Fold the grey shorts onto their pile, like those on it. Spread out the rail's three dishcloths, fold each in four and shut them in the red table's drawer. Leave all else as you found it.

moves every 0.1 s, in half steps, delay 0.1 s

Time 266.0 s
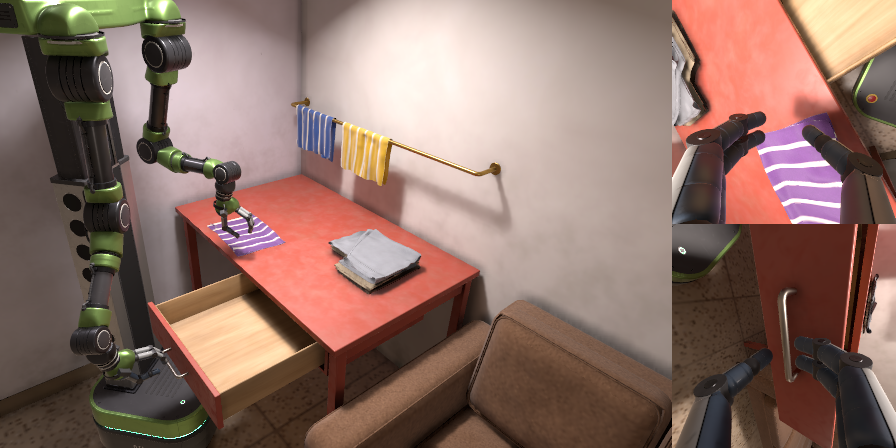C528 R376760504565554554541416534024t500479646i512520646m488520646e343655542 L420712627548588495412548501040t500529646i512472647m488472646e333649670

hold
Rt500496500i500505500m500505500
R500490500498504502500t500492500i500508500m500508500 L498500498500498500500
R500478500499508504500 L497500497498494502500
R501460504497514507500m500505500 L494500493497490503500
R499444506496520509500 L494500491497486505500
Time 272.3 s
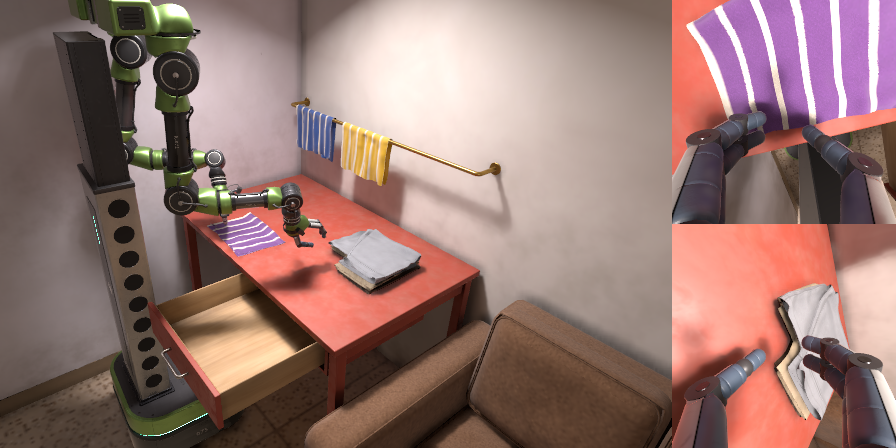C528 R489712623560569540571431513040t500471646i512528646m488528647e387655579 L394720667504599512529510405040t500529646i512472647m488472646e302651667

R481502602516538520500 L503510478490474501500
R473506597515536521500 L503510478490474501500
R463510590514536523500 L501510479490476501500
R458510587513536525500 L502510482490478501500
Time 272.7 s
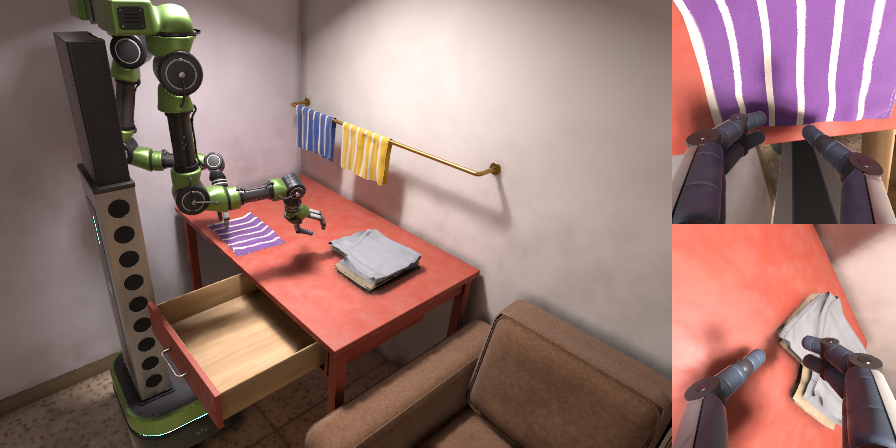C528 R487713639560573533578438492040t500471646i512528646m488528647e391655580 L395722664501600507542506410040t500529646i512472647m488472646e302651668

R450512580511536526500 L501508484492480502500
R447514575510536528500 L500506486493484500500
R441516569508534529500 L500504488496488499500
R436516566506534530500 L500502493497492501500
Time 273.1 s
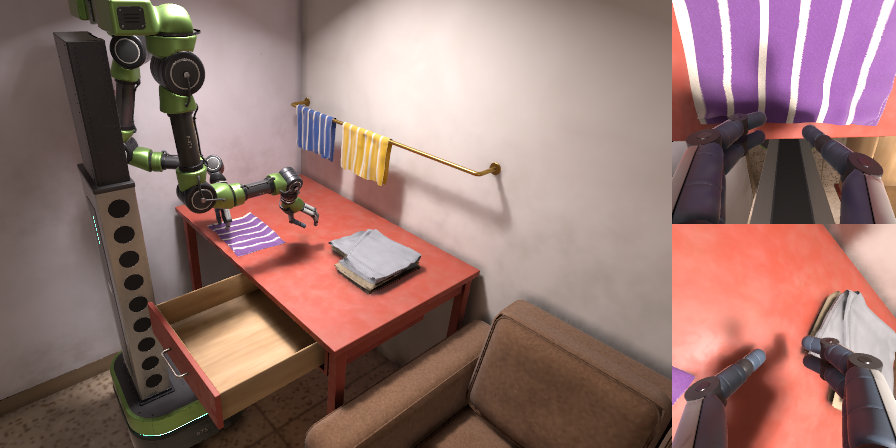C528 R478716656554581523583454468040t500471646i512528646m488528647e395655584 L396723660500600501554501416040t500529646i512472647m488472646e301651668

R431516562506534530500
R429516559504534531500 L499500497
R424516555503532533500
R423514553501532532500
